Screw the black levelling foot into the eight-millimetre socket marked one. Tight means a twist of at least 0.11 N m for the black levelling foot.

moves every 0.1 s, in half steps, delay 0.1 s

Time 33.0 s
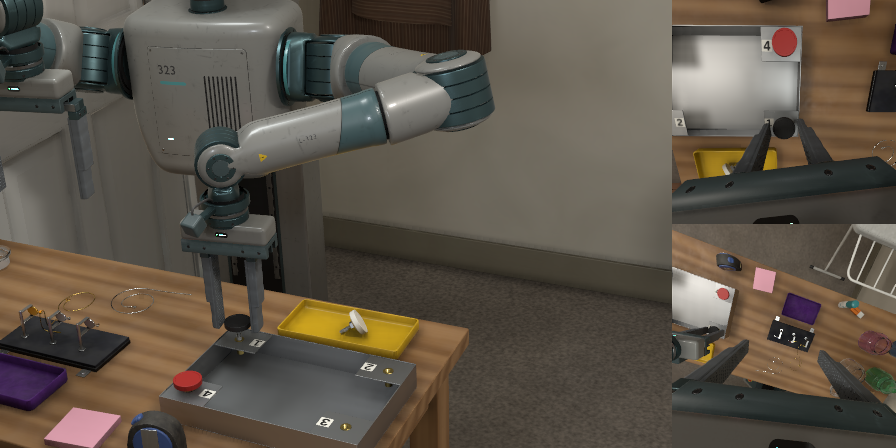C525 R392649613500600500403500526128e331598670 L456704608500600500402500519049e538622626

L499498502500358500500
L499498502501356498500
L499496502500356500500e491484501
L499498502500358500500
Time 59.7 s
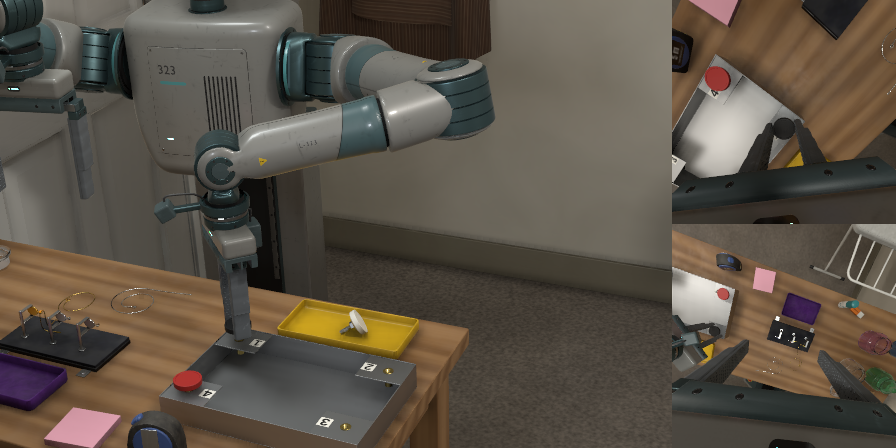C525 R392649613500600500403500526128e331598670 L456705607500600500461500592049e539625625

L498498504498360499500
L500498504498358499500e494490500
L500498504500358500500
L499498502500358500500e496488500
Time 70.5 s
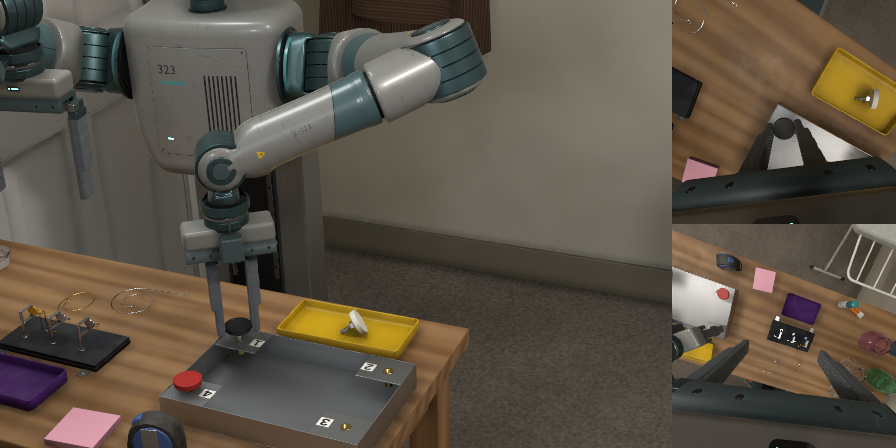C525 R392649613500600500403500526128e331598670 L456705608500600500599500511039e535612627

L499498502500644500500e502522494
L499498502500644500500
L499498502500642500500e500516496
L497498501500642500500
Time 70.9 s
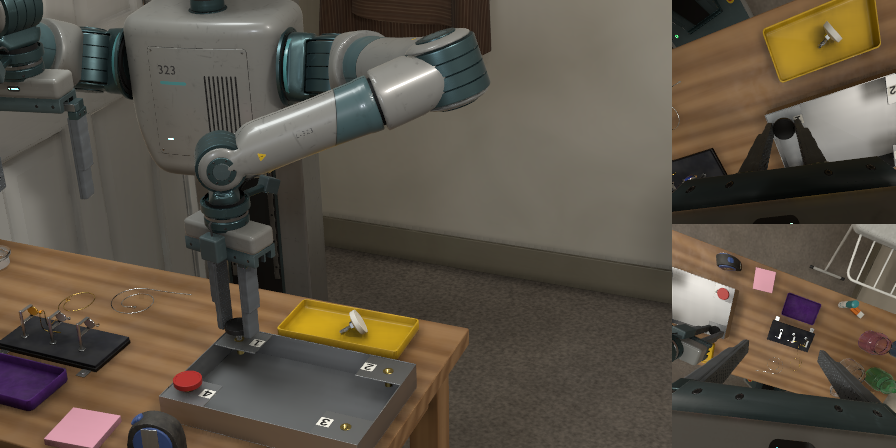C525 R392649613500600500403500526128e331598670 L456705608500600500575500434039e536615627

L497498501500642500500
L497498501500644500500e498516495
L499498502500644500500
L499498502500644500500
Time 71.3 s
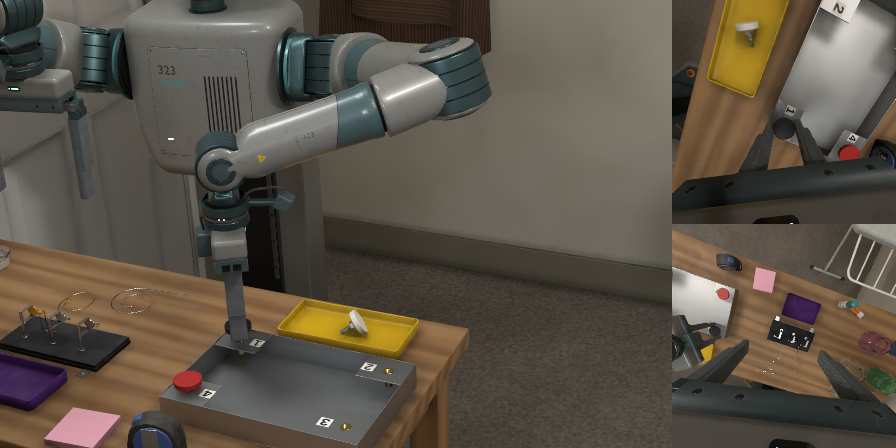C525 R392649613500600500403500526128e331598670 L457705607500600500502500400039e537618626

L498498504500642500500e502518496
L498498504500642500500
L498498504500642500500e499510497
L498498504500644500500
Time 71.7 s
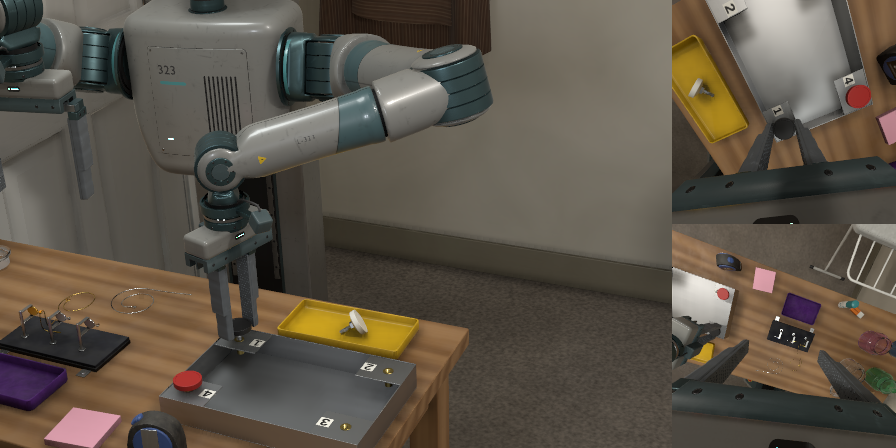C525 R392649613500600500403500526128e331598670 L456705607500600500427500431039e537620626

L498498504500644500500
L498498504500644500500e502518496
L498498504500642500500
L498498504500642500500e497512497
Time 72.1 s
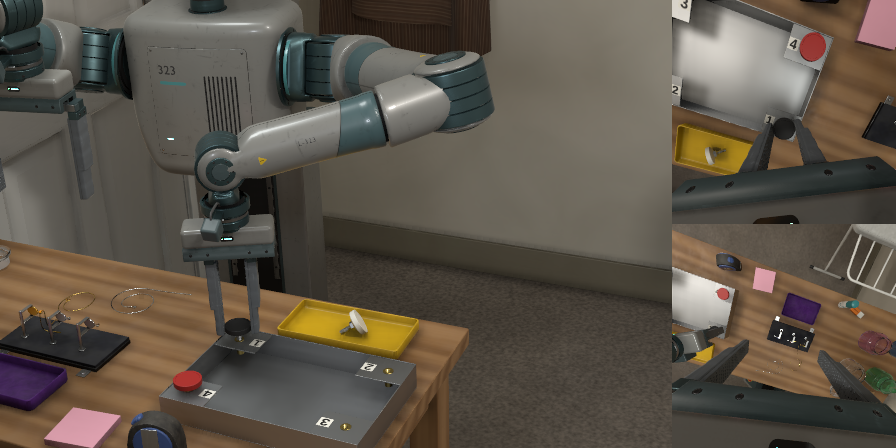C525 R392649613500600500403500526128e331598670 L456705607500600500400500508039e538623626

L498498504501642498500
L498498504501644498500e497510497
L499498502500618500500
L499498502500574500500
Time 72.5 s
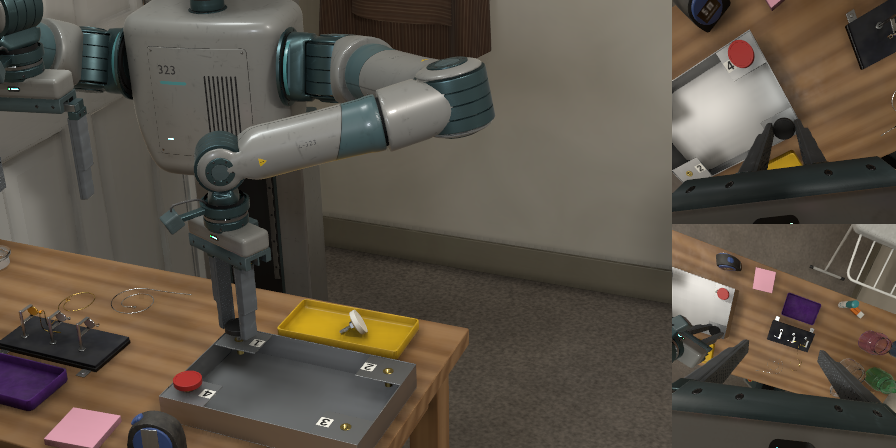C525 R392649613500600500403500526128e331598670 L456705607500600500438500579039e538624625

hold
hold
hold
hold
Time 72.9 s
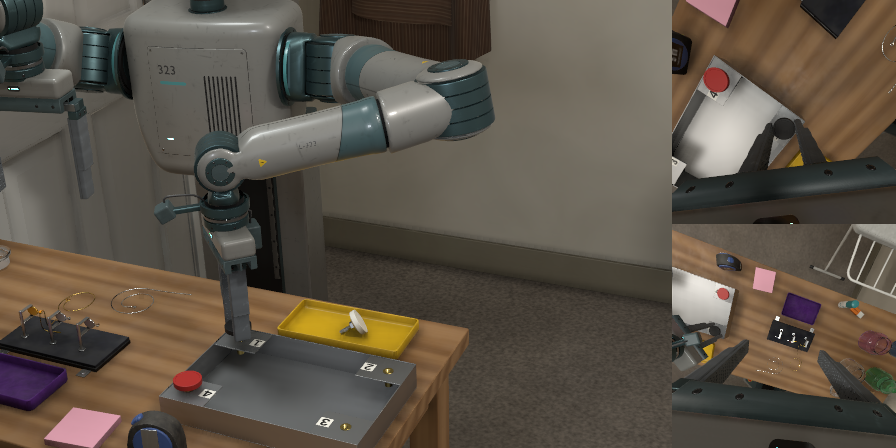C525 R392649613500600500403500526128e331598670 L456705607500600500467500594039e538625625

L499498502500454500510
L499498502500408500500e498494499
L499498502500372500500
L499498502500360500500e494488500
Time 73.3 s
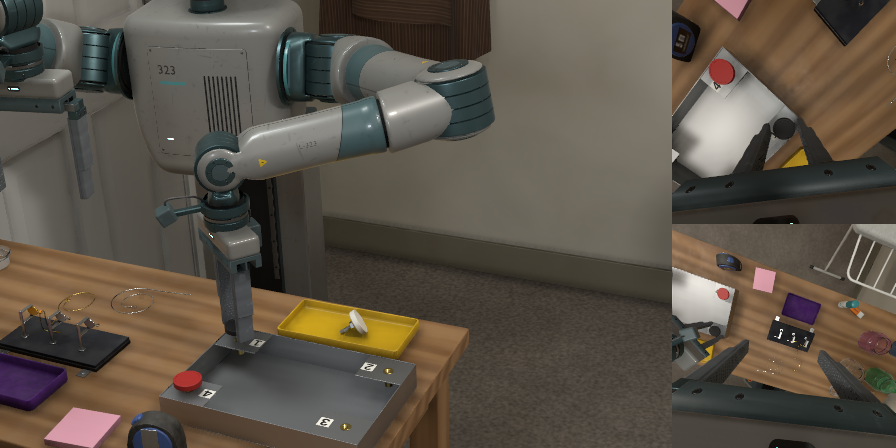C525 R392649613500600500403500526128e331598670 L456706607500600500448500585049e538625625

L498498504500358500500
L501498503500358500500e493484501
L500498504500358500500
L499498502500358500500
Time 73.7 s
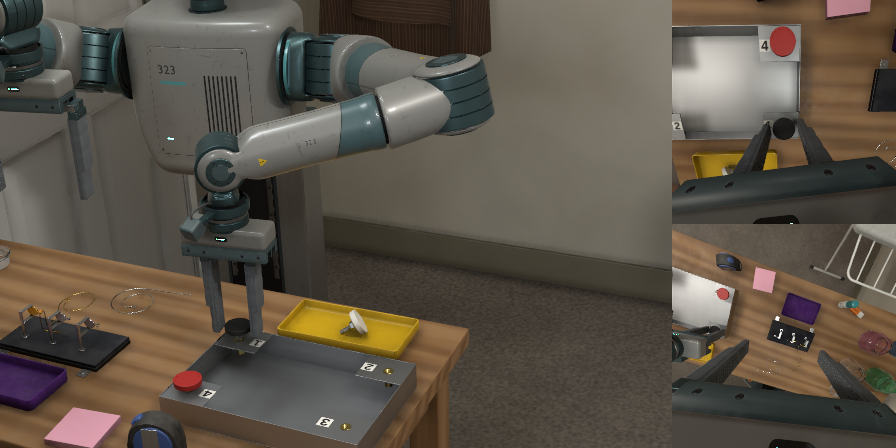C525 R392649613500600500403500526128e331598670 L456706607500600500402500521049e538623626

L499496502498356499500
L499498502498356499500e492488499
L499498502500356500500
L499498502500358500500e489482500
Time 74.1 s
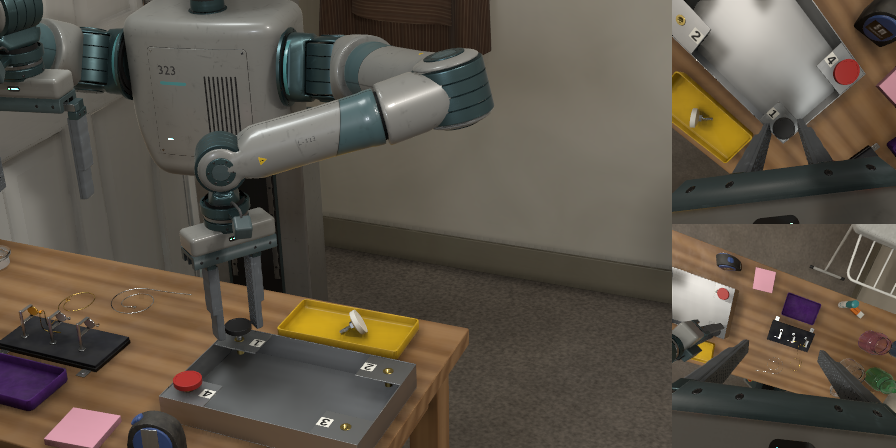C525 R392649613500600500403500526128e331598670 L456706607500600500419500441049e538621626

L499498502500358500500
L499496502500358500500
L500498504500356500500e491486501
L501498503500356500500
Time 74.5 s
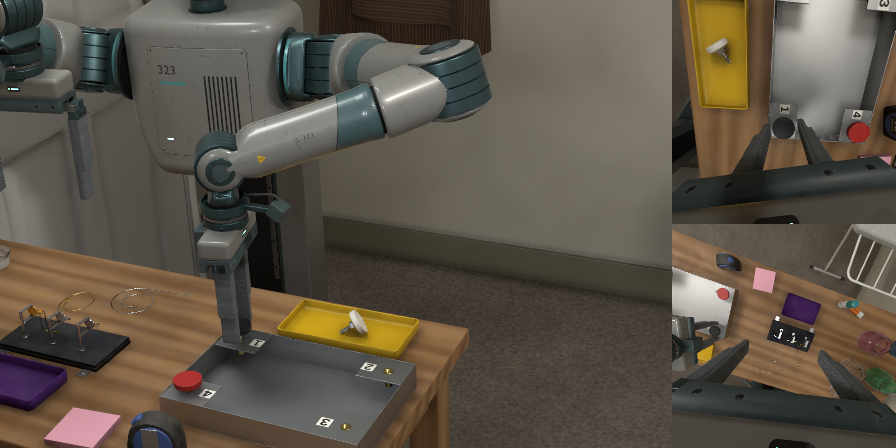C525 R392649613500600500403500526128e331598670 L456705607500600500488500401049e537618626

L499498502500358500500
L499498502500358500500e491484501
L499498502500358500500
L499498502500358500500
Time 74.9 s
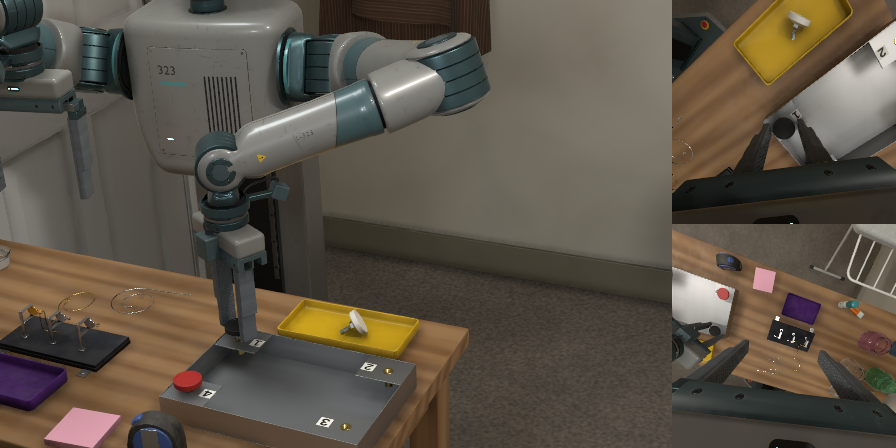C525 R392649613500600500403500526128e331598670 L456706607500600500566500425049e536616627

L499498502500358500500e491484501
L498498504500356500500
L498498504500356500500
L499496502500356500500e490480502
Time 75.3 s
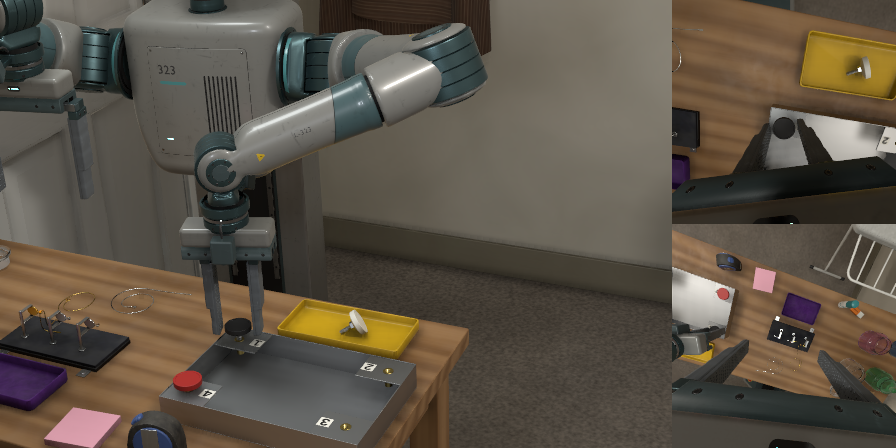C525 R392649613500600500403500526128e331598670 L456706607500600500600500498049e535612627

L499496502498358499500
L499498502498358499500
L498498504500358500500e488478504
L499498502499364502500
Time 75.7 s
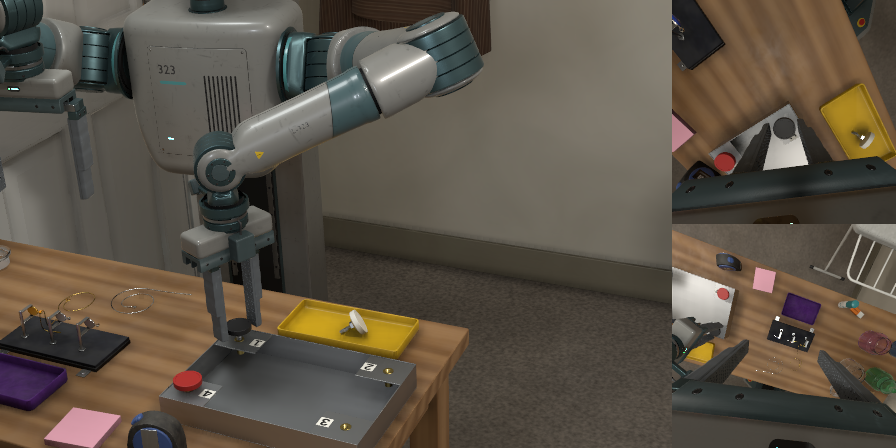C525 R392649613500600500403500526128e331598670 L456705607501600500569500572049e533609628

L499498502499404502500
L501498503498448499500
L501498503500482500500
hold
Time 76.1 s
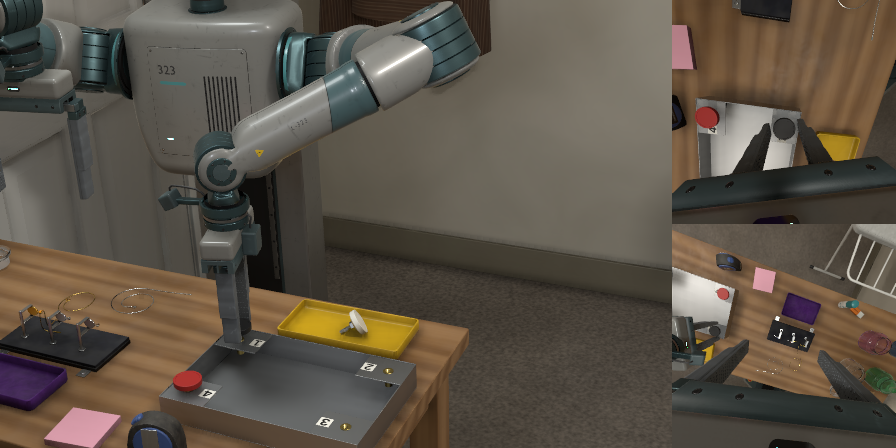C525 R392649613500600500403500526128e331598670 L456706607500600500514500599049e532606628

hold
hold
L499498502500546500488
L499498502500594500500e502518494
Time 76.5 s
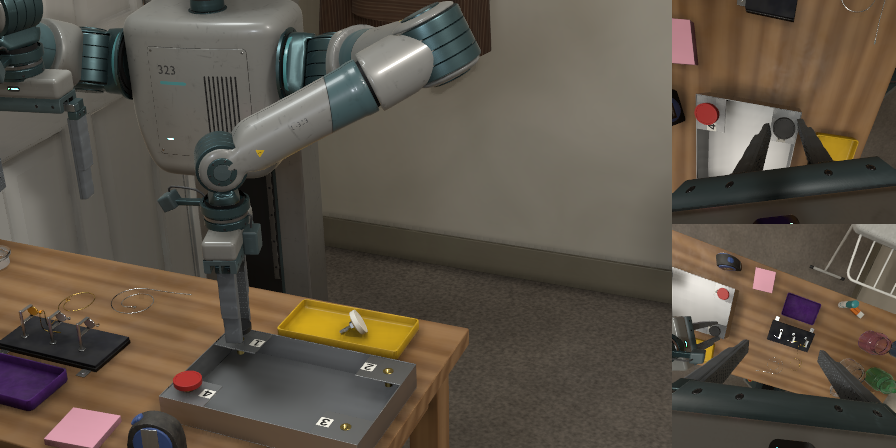C525 R392649613500600500403500526128e331598670 L456705607500600500512500599049e533606628

L499498502500630500500
L499498502500640500500
L499498502500642500500e505524493
L499498502500642500500
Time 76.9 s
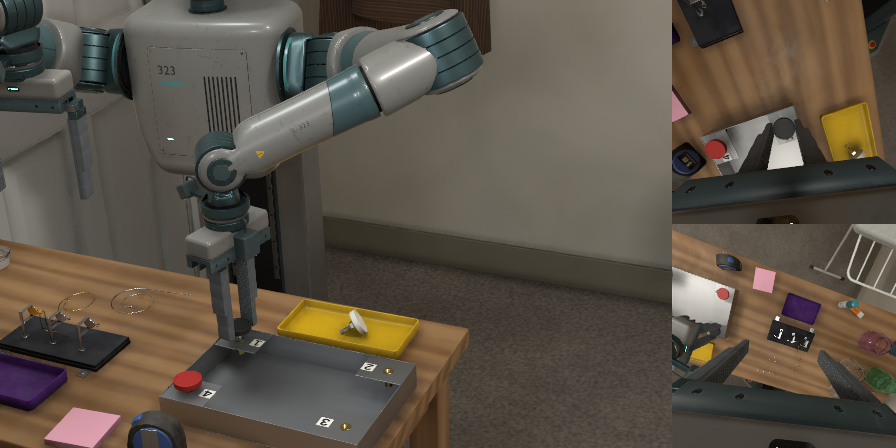C525 R392649613500600500403500526128e331598670 L456705607500600500567500574039e534609628

L499500502500644500500
L499500502500644500500e500520494
L499500502500644500500
L499500502500642500500
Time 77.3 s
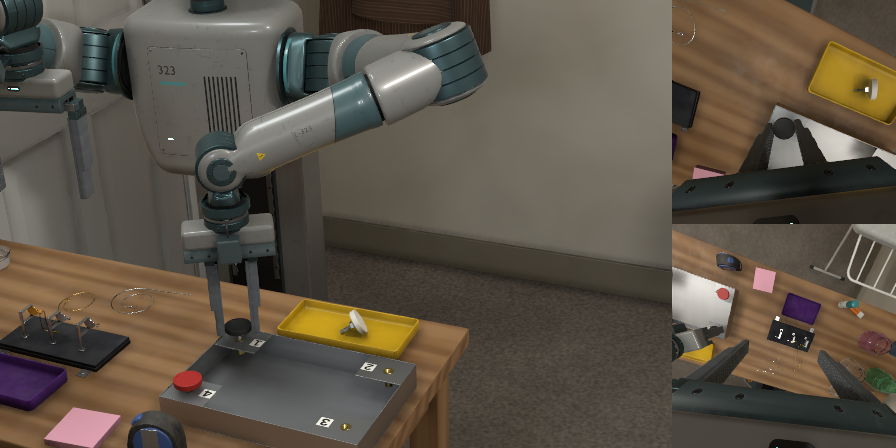C525 R392649613500600500403500526128e331598670 L456705608500600500600500500039e535613627

L499500502500642500500e502522494
L499500502500642500500
L499500502500644500500e502514496
L499500502500644500500
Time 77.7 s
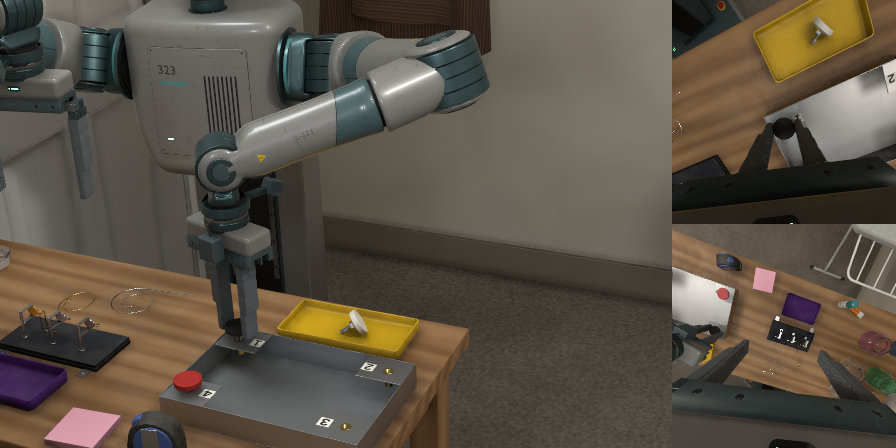C525 R392649613500600500403500526128e331598670 L456706607500600500568500426039e536616627

L499500502500644500500
L499498502500642500500e500518496
L499498502500642500500
L499500502500644500500
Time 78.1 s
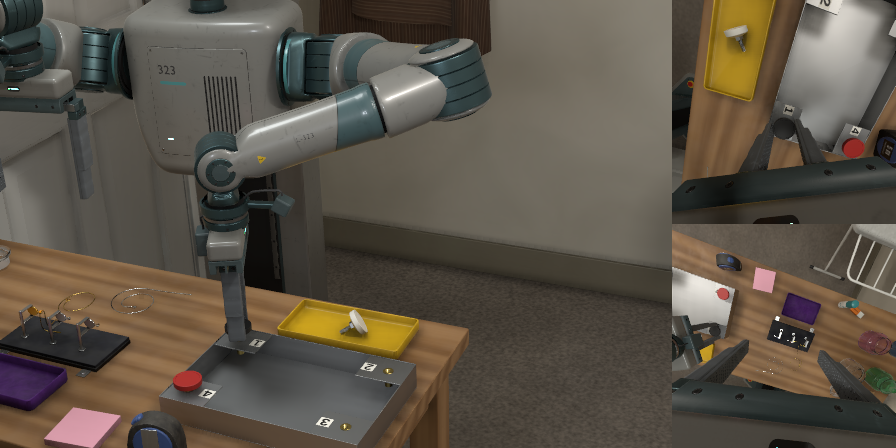C525 R392649613500600500403500526128e331598670 L456706607500600500491500400039e537618626

L499500502500644500500e502516496
L499500502500644500500
L498500504500642500500
L498500504500642500500e502518496
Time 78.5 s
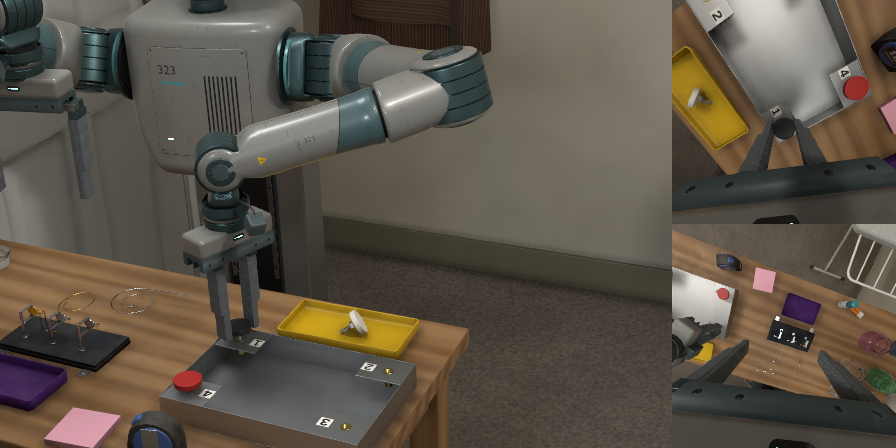C525 R392649613500600500403500526128e331598670 L456706607500600500420500440039e538621626

L498500504500642500500
L498500504500644500500e499510497
L499500502500644500500
L499500502500644500500
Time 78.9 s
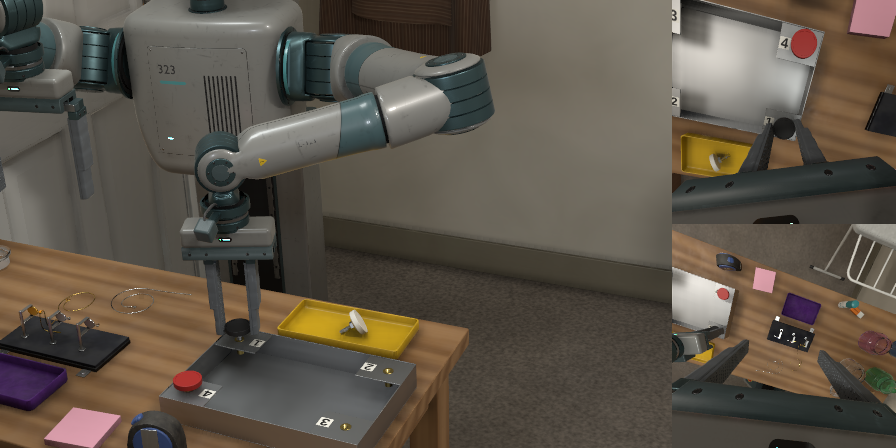C525 R392649613500600500403500526128e331598670 L456706607500600500402500518039e538623626

L499500502500644500500e497514497
L499498502500636500500
L499498502500596500500
L499498502500552500500
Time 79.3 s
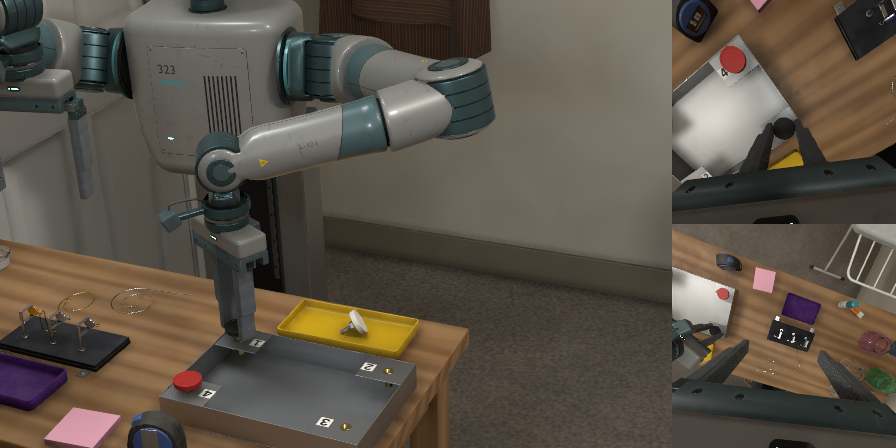C525 R392649613500600500403500526128e331598670 L456706607500600500447500585039e539625625

hold
hold
hold
hold
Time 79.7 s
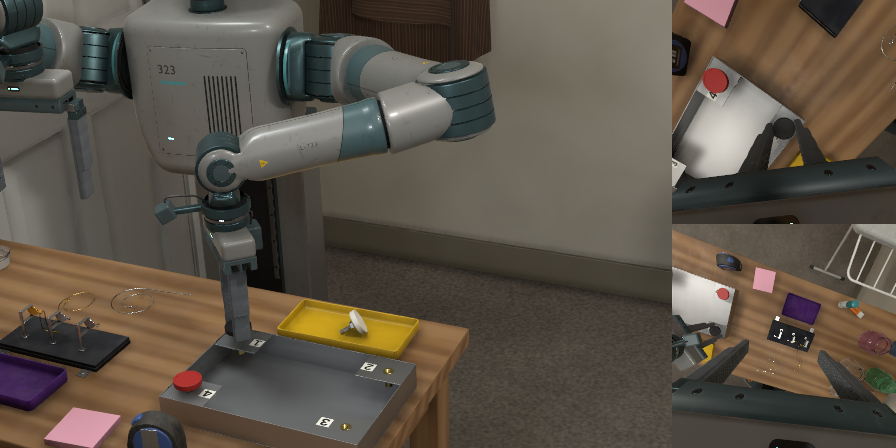C525 R392649613500600500403500526128e331598670 L456706607500600500468500595039e539626625

L499498502500454500510
L499498502500406500500e494490500
L499498502500370500500
L499498502500360500500
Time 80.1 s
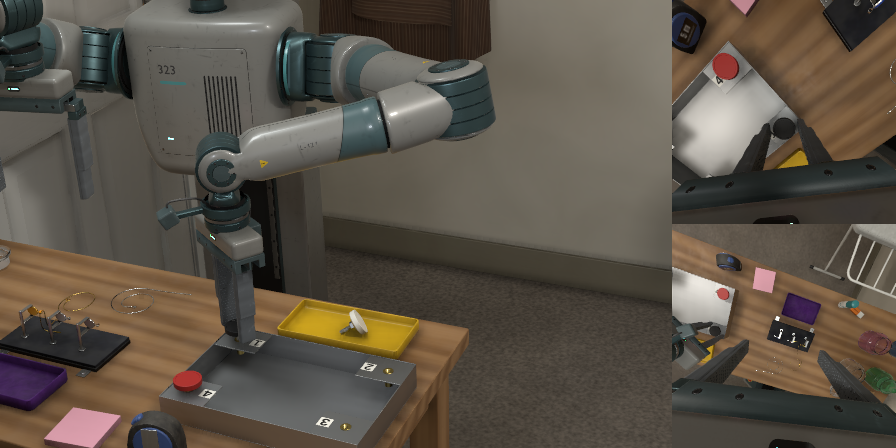C525 R392649613500600500403500526128e331598670 L456706607500600500441500580049e539625625

L498498504500358500500e492490499
L498498504500358500500
L498498504500356500500
L499498502500356500500e494490500
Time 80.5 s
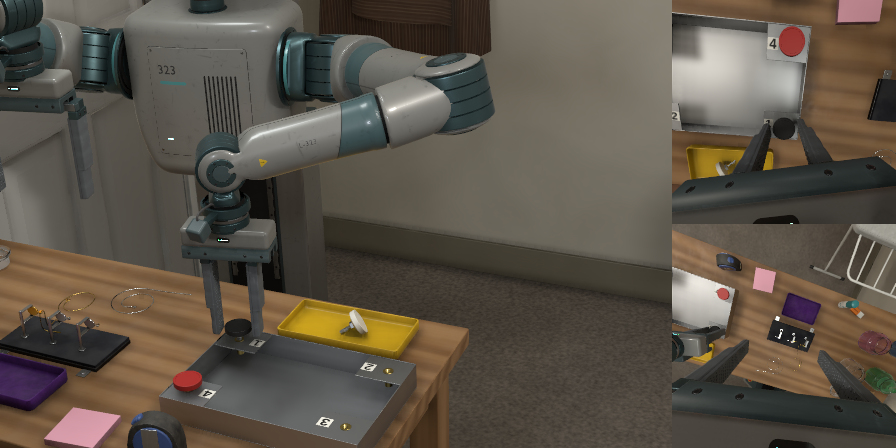C525 R392649613500600500403500526128e331598670 L456706607500600500401500511049e538623626

L499498502500356500500
L499498502500358500500e489482500
L499498502500358500500
L499498502500358500500
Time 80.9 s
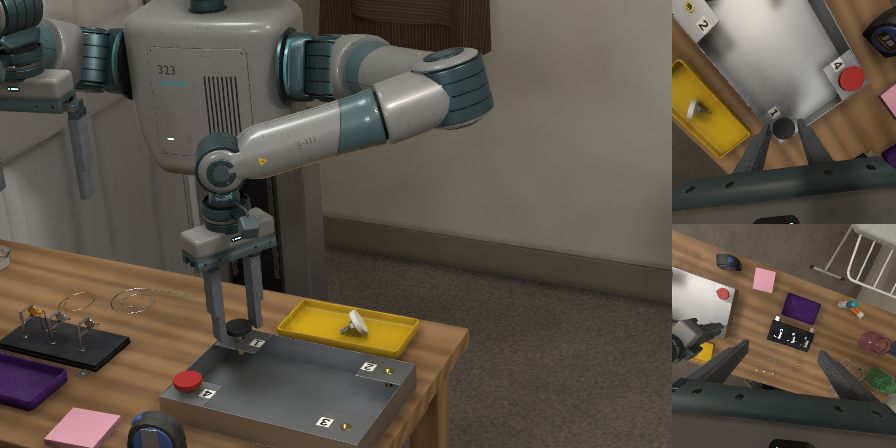C525 R392649613500600500403500526128e331598670 L456706607500600500425500434049e538621626

L501498503500356500500e494490500
L501496503500356500500
L499496502500356500500e491484501
L499498502500358500500
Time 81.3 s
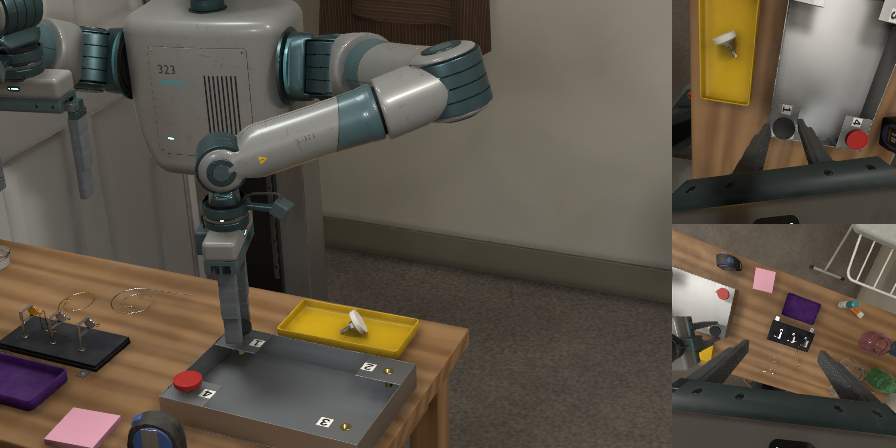C525 R392649613500600500403500526128e331598670 L456706607500600500499500400049e537619626

L499498502500358500500e489484500
L499498502500356500500
L499498502500356500500e489484500
L498498504500356500500
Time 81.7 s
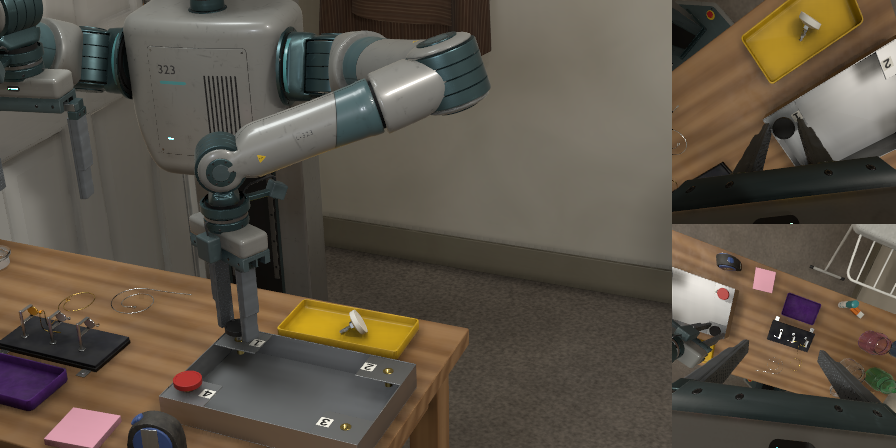C525 R392649613500600500403500526128e331598670 L456706607500600500573500432049e536616627

L499498502500358500500e488480502
L499498502500358500500
L499498502499358502500
L500498504499356502500e492482503
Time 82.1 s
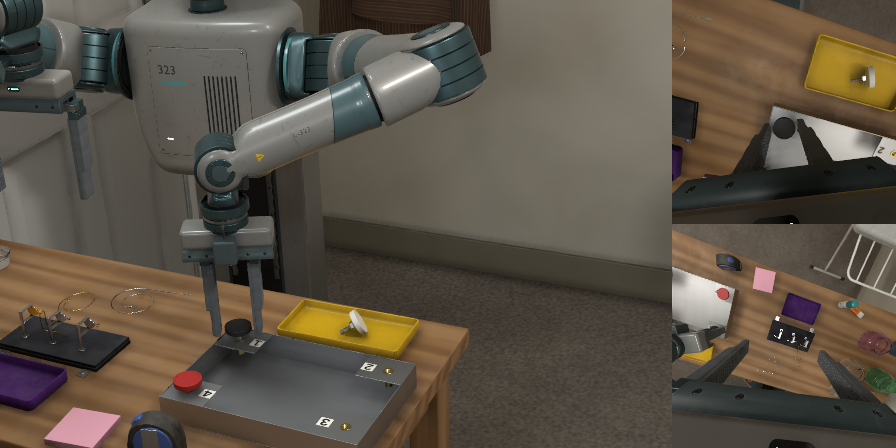C525 R392649613500600500403500526128e331598670 L456706607500600500600500508049e535612627

L501496503500356500500
L499498502500356500500
L499498502500358500500e487482501
L499498502500364500500
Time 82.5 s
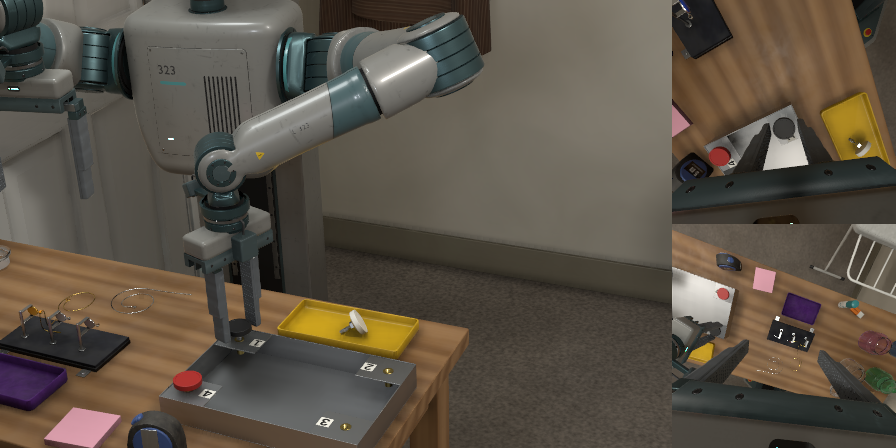C525 R392649613500600500403500526128e331598670 L456706607500600500560500580049e534609628

L499496502499404502500
L499498502500448500500
hold
hold
